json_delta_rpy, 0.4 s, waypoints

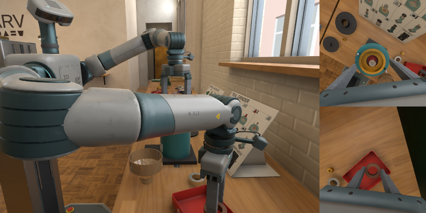R 643 -405 75, 0 0 -100, -49 -87 0, 57. L 570 6 259, 0 0 -100, 65 -76 0, 126. Base. Camera 508 -823 449, -1 97 -24, 100 0 -2

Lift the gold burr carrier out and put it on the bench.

{"right": {"position": {"x": -0.2, "y": 1.9, "z": 1.6}, "grip": 0.38}, "left": {"position": {"x": -0.1, "y": 1.7, "z": -0.9}}, "base": {"forward": 0.0, "left": -0.1, "turn_left": 0.0}}
